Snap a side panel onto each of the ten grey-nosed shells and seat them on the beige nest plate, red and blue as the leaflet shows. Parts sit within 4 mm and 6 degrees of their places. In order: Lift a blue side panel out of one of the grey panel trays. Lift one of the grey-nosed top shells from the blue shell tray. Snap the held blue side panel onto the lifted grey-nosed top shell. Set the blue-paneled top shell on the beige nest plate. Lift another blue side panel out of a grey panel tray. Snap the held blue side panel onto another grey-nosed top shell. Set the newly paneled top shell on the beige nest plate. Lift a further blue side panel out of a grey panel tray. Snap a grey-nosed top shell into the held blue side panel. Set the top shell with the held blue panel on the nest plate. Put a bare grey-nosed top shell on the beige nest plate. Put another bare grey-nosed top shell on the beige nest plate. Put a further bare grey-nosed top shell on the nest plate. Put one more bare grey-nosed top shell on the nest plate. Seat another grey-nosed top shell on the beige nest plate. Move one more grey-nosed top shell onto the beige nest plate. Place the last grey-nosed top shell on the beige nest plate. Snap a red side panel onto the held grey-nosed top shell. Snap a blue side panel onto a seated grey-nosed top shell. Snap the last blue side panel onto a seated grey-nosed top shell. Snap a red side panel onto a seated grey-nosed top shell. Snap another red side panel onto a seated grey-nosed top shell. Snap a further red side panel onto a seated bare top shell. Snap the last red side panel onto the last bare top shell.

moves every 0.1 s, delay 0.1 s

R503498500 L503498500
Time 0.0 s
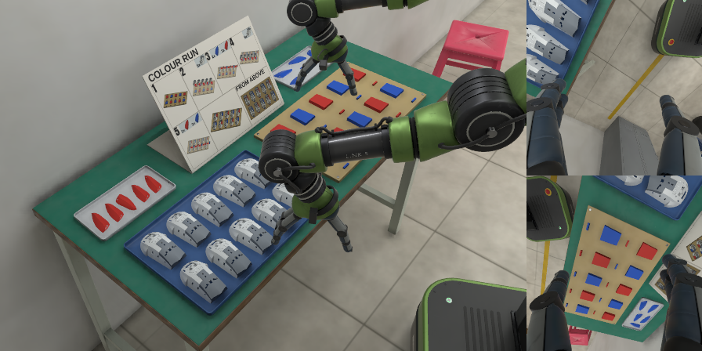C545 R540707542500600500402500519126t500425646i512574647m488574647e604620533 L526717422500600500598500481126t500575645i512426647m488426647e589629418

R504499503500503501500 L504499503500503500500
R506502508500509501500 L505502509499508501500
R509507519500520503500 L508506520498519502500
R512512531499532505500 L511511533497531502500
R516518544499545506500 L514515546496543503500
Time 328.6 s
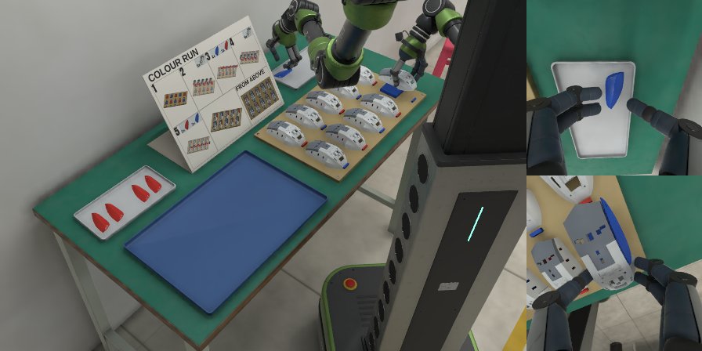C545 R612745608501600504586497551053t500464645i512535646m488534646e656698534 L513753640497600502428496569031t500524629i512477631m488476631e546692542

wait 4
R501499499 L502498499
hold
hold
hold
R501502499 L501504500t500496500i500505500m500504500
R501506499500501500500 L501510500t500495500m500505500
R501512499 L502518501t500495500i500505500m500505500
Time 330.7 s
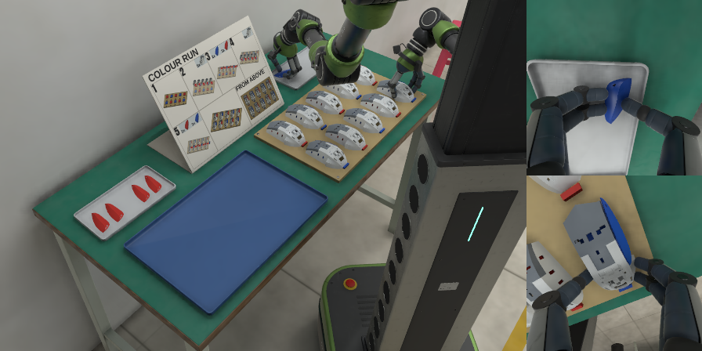C545 R612756608501600503587498550053t500464645i512535646m488534646e656698534 L516763640497600503422495563016t500517629i512484630m488484630e547691544

L516501490500470500500m500501500
L517501490500468500500
L517500490500467500500t500499500
L517500490499468500500
L515500491499470500500
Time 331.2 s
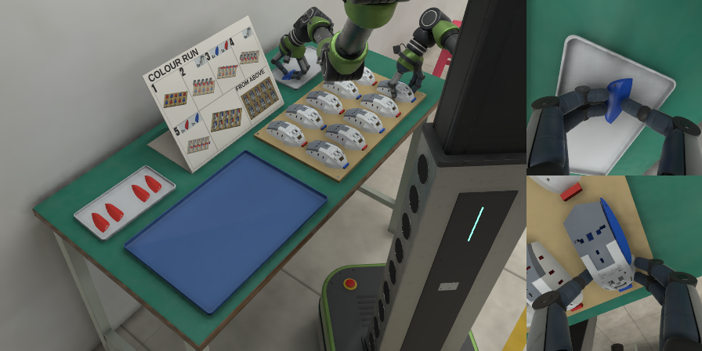C545 R612756608501600503587498550053t500464645i512535646m488534646e656698534 L522763637496600502404496527015t500517628i512485630m488485630e551689548

L513500492499475500500
L510500494499481500500
L506496495500488500500
L504492498500492500500
L503486500501489499500
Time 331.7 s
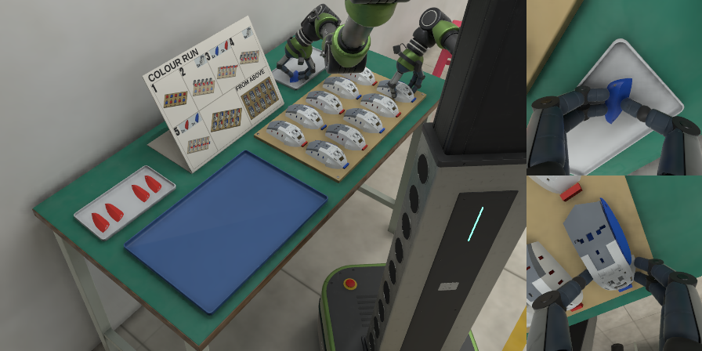C545 R612756608501600503587498550053t500464645i512535646m488534646e656698533 L526763635496600500400496500014t500516628i512486630m488485630e552687551

L503482503503483499500t500501501i500498501m500499500
R500499499 L500500499500500500500
Lt500501501
L499508496
hold
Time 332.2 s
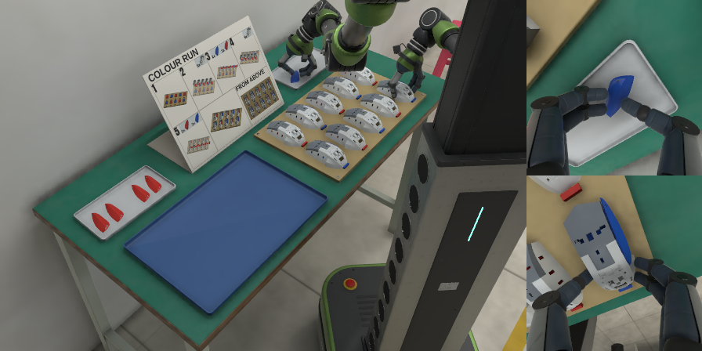C545 R612756608501600503587498550053t500464645i512535646m488534646e656698533 L526762635496600501400496495016t500517629i512484630m488484630e552686552

hold
L502496500502493500500
L503492502503486499500
R500500500 L503489504504479498500
L503488505504477498500
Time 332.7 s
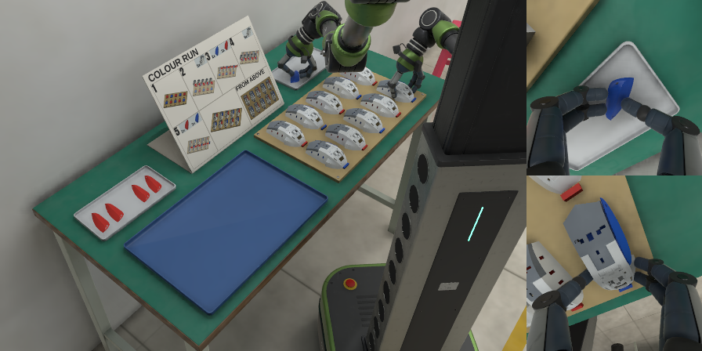C545 R612756608501600503587498550053t500464645i512535646m488534646e656698533 L526761636496600502401496488016t500517629i512484630m488484630e552686553

L503488505504476498500
R500501499500499500500 L504489505505474498500
L506491508506465497500
L508493510508454496500
L509495512510445496500
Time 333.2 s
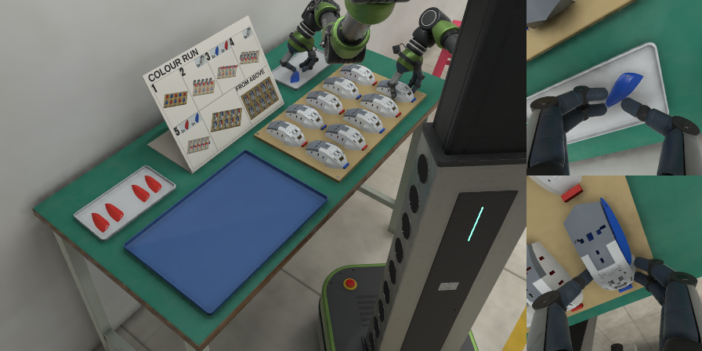C545 R612756608501600503586498550053t500464645i512535646m488534646e656698534 L528757639498600508412502452016t500517629i512484630m488484630e551680559

L509496513510441496500
L509496513510439496500
L509496512510439495500
L507495509509439495500
L504495505506439494500
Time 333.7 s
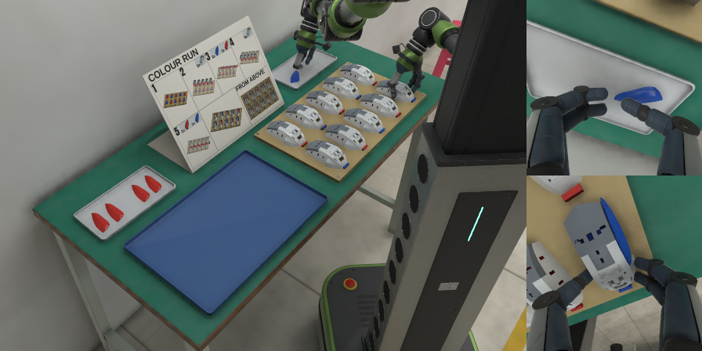C545 R612756608501600503586498550053t500464645i512535646m488534646e656698534 L532756645492598519472516405016t500517629i512484630m488484630e549670569

L500494499503439493500
L496494493500439491500
L492494486497439490500
L489494483495439488500
L487494480494439487500
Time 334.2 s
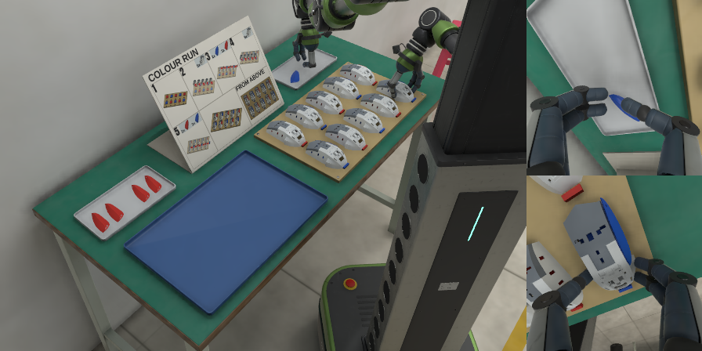C545 R612756608501600503586498550053t500464645i512535646m488534646e656698534 L531754644488598513552518416016t500517629i512484630m488484630e542669570

Rt500515498m500488497 L487494480494440486500
L488494481495445487500
L490495482496451489500
L492496486496462491500
L495496489497472494500
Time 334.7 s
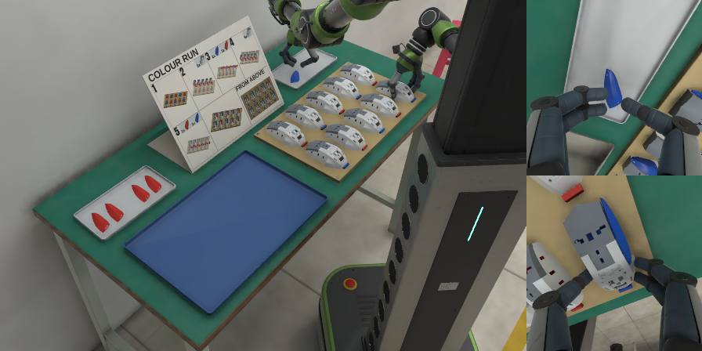C545 R612756608501600503586498551053t500464645i512535646m488534646e656698534 L526753637499600501597501474016t500517629i512484630m488484630e535678559

L497497494499483496500
L499498496
L500499498500497499500
hold
hold
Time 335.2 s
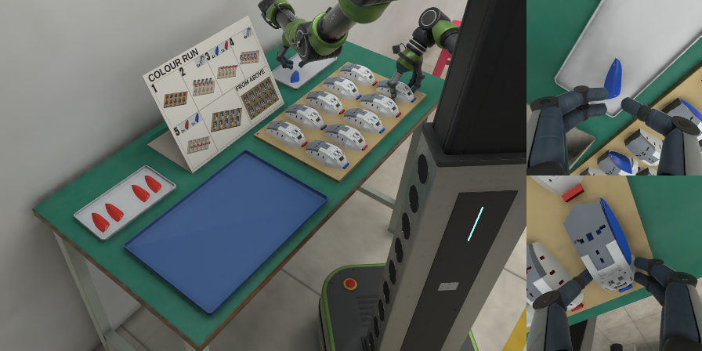C545 R612756608501600503586498551053t500464645i512535646m488534646e656698534 L525752635504600500600496494016t500517629i512484630m488484630e534680556

hold
hold
R501499499
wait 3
Rt500510499i500491499m500493499 Lt500505500i500495500m500495500
Rt500502500i500499500m500499500 L501501499
R500500499t500499500i500501500m500501500 L500506498500501500500
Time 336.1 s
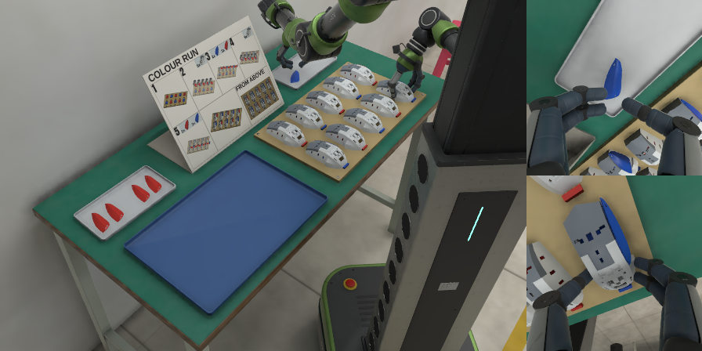C545 R612756608501600503586498551054t500463645i512535646m488534646e656698534 L525752635504600499600496494023t500521629i512481630m488481630e534680556

R500499499t500498500i500503500m500503500 L500512498500503500500
R500496499t500496500i500503500m500504500 L500519498500504500500i500499500
R500490499t500494500i500505500m500506500 L500525498501505501500
R500479498 L500526498501505501500
R497469495t500497500 L500522498
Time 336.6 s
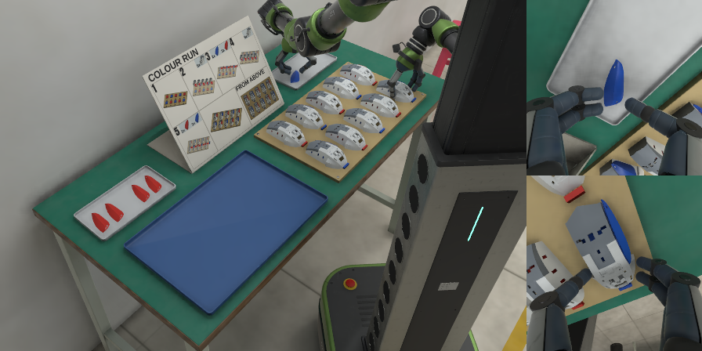C545 R612753608501600503586498551065t500457645i512540646m488540646e656698534 L525760635504600499599496489026t500522629i512479631m488479630e533677559

R490464486500501500500 L500515497
R480465475 L500509498
R468474460500501501500
R457485448 L501502498
R450494438500501502500 Lt500501501m500499501
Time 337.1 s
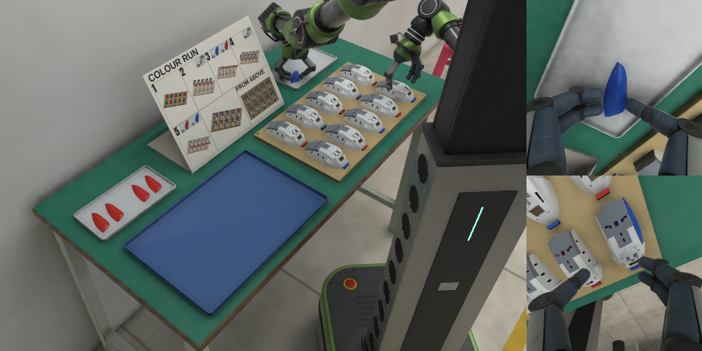C545 R603742598501600503587498550067t500457646i512541646m488541646e655700528 L524764634503600500599497487026t500522629i512479630m488479630e532674562

R446499435500501502500 Li500499501
R448501437
R453502442500501502500
R463502454
R473501467499501502500 Lt500501502m500498501
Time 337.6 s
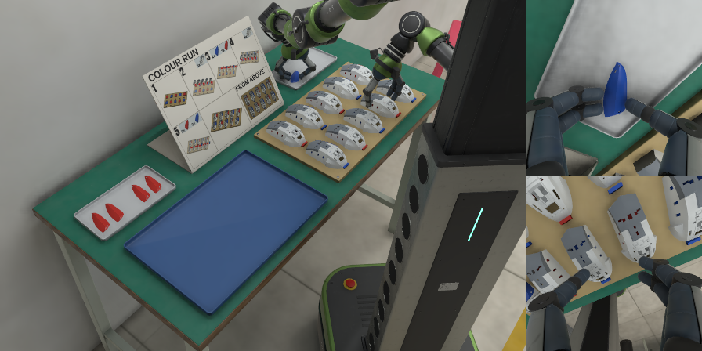C545 R584742574500600504587499549067t500457646i512541646m488541646e656702517 L524764635503600500599497487026t500522629i512479630m488479630e532674562

R485501481
Li500498501
R498500496 Lt500502502m500498501
hold
hold
Li500499501
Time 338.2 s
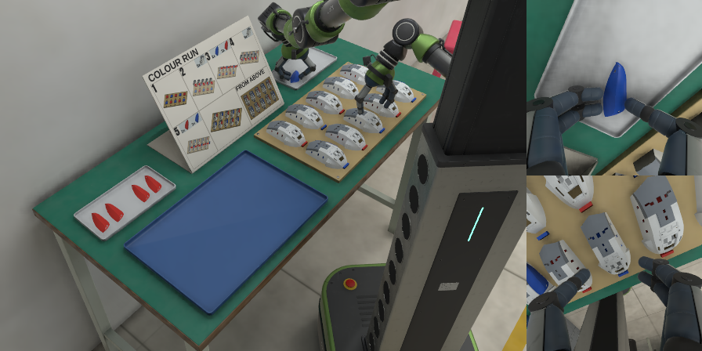C545 R580743569498600503588500548067t500457646i512541646m488541646e656702516 L524763635504600500599496487026t500522629i512478631m488479631e532674562

Lt500503502m500499502
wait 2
R500503500 Lt500496500i500505500m500505500
R500507500 Lt500495500
R500514500 Li500505500m500505500
R500520499 Lt500495500i500505500m500505500
R500525499501501500500 Lt500499500i500501500m500501500
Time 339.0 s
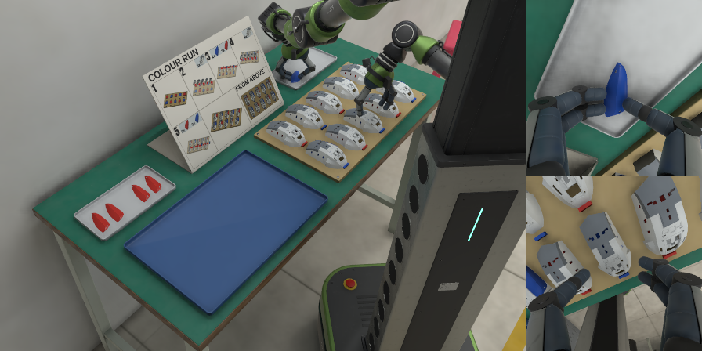C545 R580746569498600502588500548067t500457646i512542646m488541646e657702515 L525763635503600500599497487019t500519630i512482631m488483631e532674562

R500528499 L501502497t500498499i500501499m500501499
R501526499 L501499497
R501522499 L501495497500501500500
R501515499 L504489497500504500500
R501509498 L508485497500508500500
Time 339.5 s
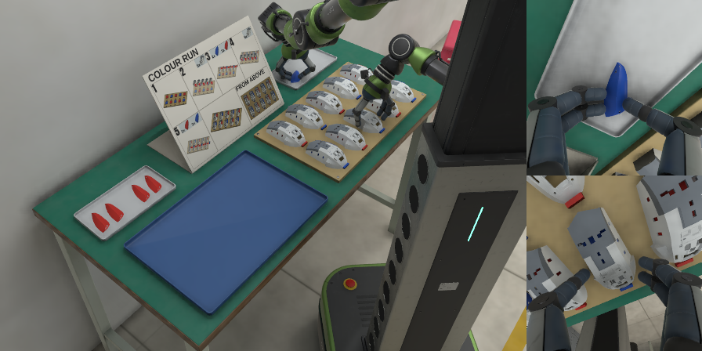C545 R580756570498600503588500547067t500457646i512542646m488541646e657702514 L525763634504600500599496486020t500519629i512482631m488482631e533675561

L516486497500516500500
R501502498 L523490497500524500500
L528495497500529500500
L529499497500530500500
L524503496500525500500
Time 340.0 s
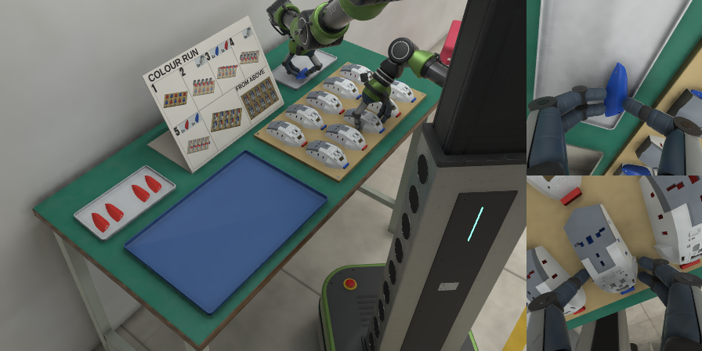C545 R580757569498600503588500547067t500457646i512541646m488541646e658702514 L533760634503600499591497458020t500519629i512482631m488482631e537674563

L518505496500519500500
L511507497
L505507497
L502506498
Li500502500
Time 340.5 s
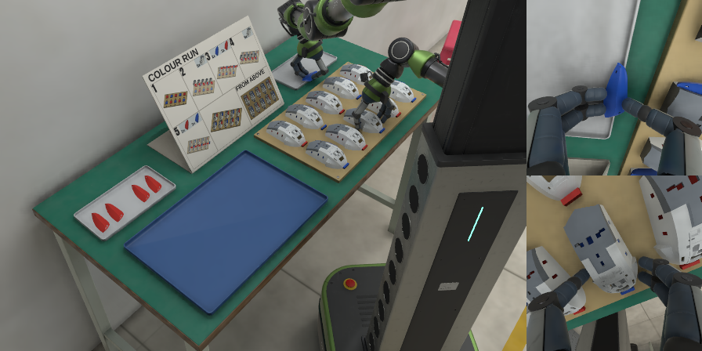C545 R580757569498600503588500547067t500457646i512542646m488541646e658702514 L537762633503600499582497443018t500518629i512483630m488483630e539670568

L501500498498500500500m500501500
L501494498497499501500
L501485499494498502500
L502475499492498503500
L502467499491497503500
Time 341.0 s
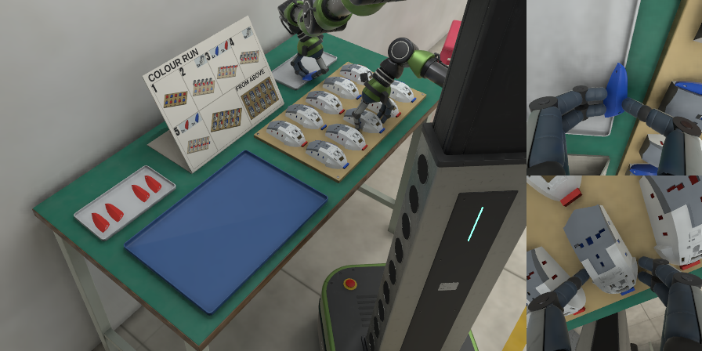C545 R580757569498600503588500547067t500457646i512541646m488541646e658702514 L537759633502600493583495444018t500518629i512483631m488483630e539667570

L502464499491497503500
L501469499492498503500
L501476499494498502500
L500486498496499501500
hold
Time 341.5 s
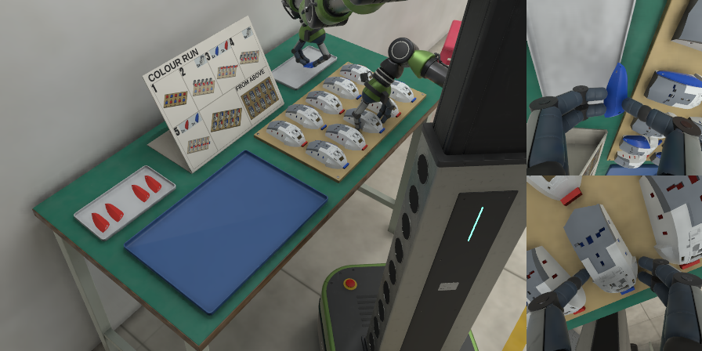C545 R580757569498600503588500547067t500457646i512542646m488541646e658702514 L537749633499599484585492448018t500518629i512483631m488483630e540665572

hold
hold
L501498498
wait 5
L501498497
hold
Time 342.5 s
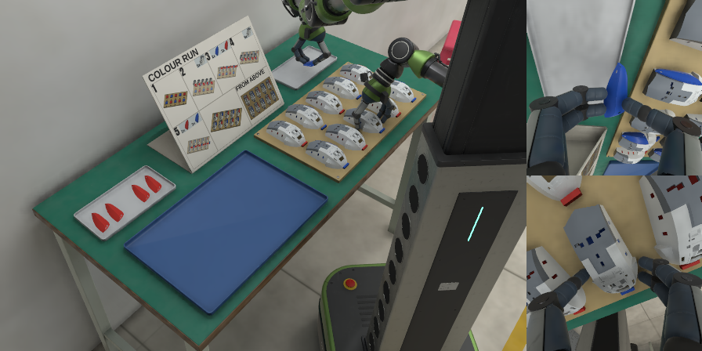C545 R580757569498600503588500547067t500457646i512542646m488541646e658702514 L537748633499599483585492448018t500518629i512483631m488483630e540665572

hold
hold
hold
Rt500504500i500496500m500496501 L500500500501505500500
Rt500505500i500495500m500495501 L499500503503512500500
Rt500505500i500495500m500495500 L497501507507523499500
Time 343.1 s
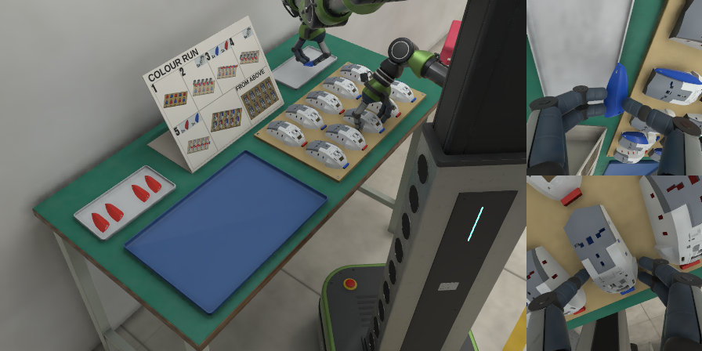C545 R580757569498600503588500547064t500458646i512540646m488540646e658702514 L537748633499599483584492446018t500518629i512483631m488483630e540664573

Rt500505500i500495500m500495500 L495502511511534498500
R501496499t500501500i500499500m500499500 L493504514515545497500
R501491499t500512498i500491499m500491499 L491504517517553496500
R501480500t500525494i500482497m500481497 L490504518518558496500
R502470501501499500500t500533489i500474494m500474494 L489504519518560496500
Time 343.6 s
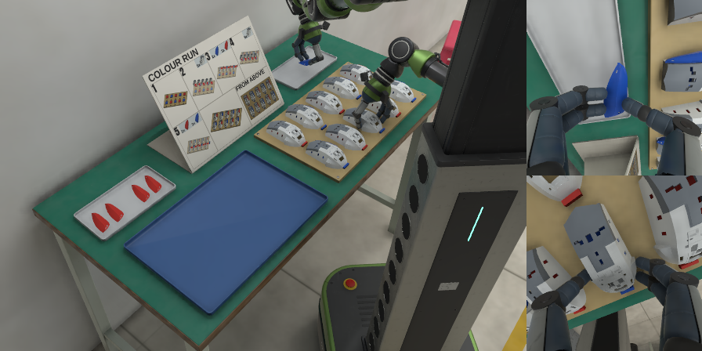C545 R580755569498600503588500547056t500463645i512536647m488536647e658702514 L534750639498600502546502411018t500518629i512483631m488483630e542662574

R505462505503497500500t500529491i500476494m500476494 L489505520519560497500
R510460510506494500500t500525493m500478495 L488505520519560497500i500502498m500501500
R517467518511490500500t500521495i500480496m500481496 L488506520519561497500
R523475525515487500500t500518496i500482497m500484497 L488505520519561497500
R528484531518484500500t500516497i500484497m500485497 L493503518518561496500
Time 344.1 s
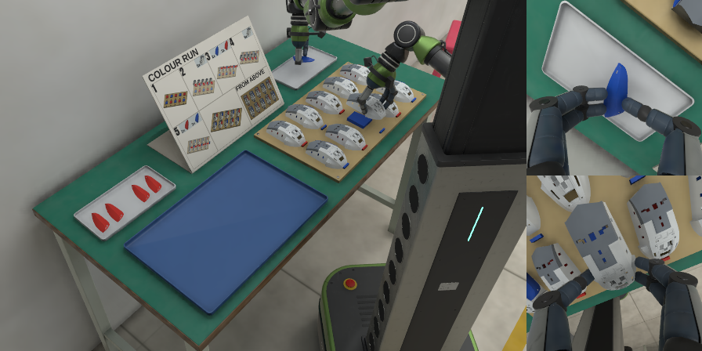C545 R583742573497599511585497553052t500466644i512536647m488535647e658702514 L529752649514596523469527409018t500518629i512483630m488483630e542668570

R530488534519482500500t500515497m500486497 L500499513516560496500
R532491536520481500500t500514498m500487498 L515491504512560495500
R533492535521480499500i500485498 L531483493507560495500
R534492534521480497500t500514498i500486498m500488498 L549473482502560495500
R535492533521480496500 L563466474499560496500
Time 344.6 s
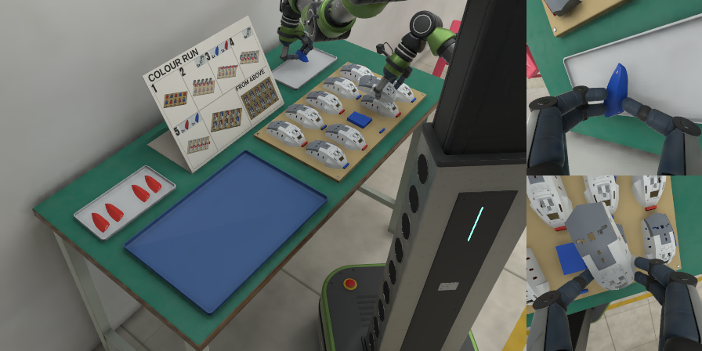C545 R594738588491593535569481569053t500464645i512535647m488534647e662703512 L533750652539590517417543464018t500518629i512483630m488483630e543675564

R535492533520480495500i500487498m500489498 L571462469497559496500
R535492532520480495500t500514498i500488498 L575460466495559496500
R533492530519481495500 L577460466494559496500
R530493526517483495500t500513498m500490498 L577460465494560496500
R523494521514487496500 L578460466494560496500
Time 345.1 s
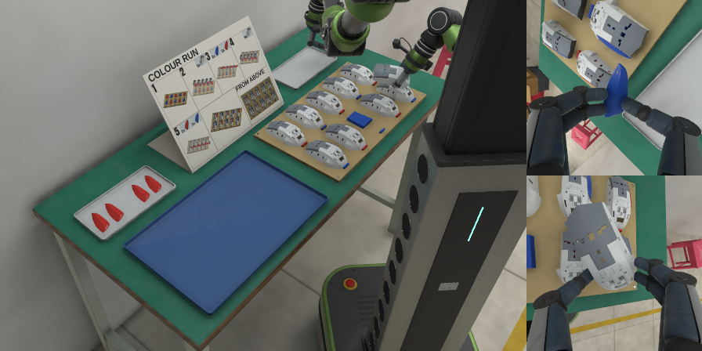C545 R607735601483582555548458577053t500464645i512535647m488534647e664703510 L561736640543588479418547531018t500518629i512483630m488483630e556680560

R516496514510491497500 L577460465494560496500
R510497508506495498500 L577460465494559496500
L575462465495557496500
L567471465495551496500
L556482466496543497500
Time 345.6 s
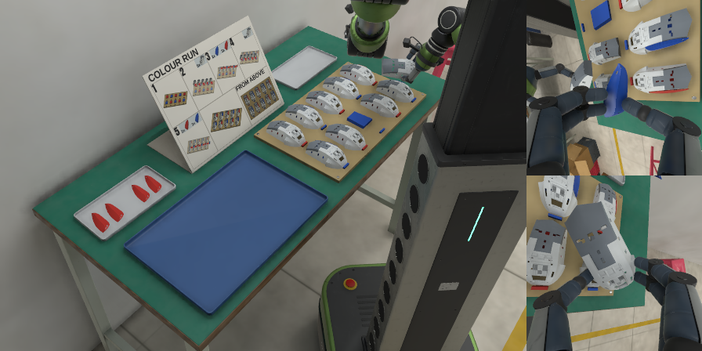C545 R612733607479576561538449577053t500464645i512535647m488534647e664703509 L591721627516584448465554576018t500518629i512484630m488483630e571679559

L539497468497530498500
L523509472498519498500
L510515478i500501500
L504514484499504499500
L500509491
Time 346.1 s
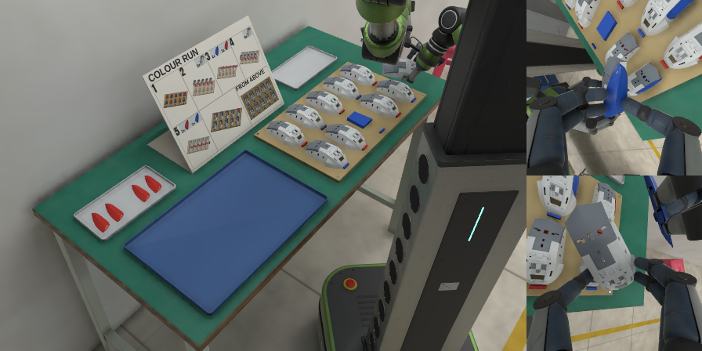C545 R613733607480576562538448577053t500464645i512535647m488534647e664703509 L603721616498582442494557582018t500518629i512484630m488483630e576682553

L500505495
hold
hold
hold
hold
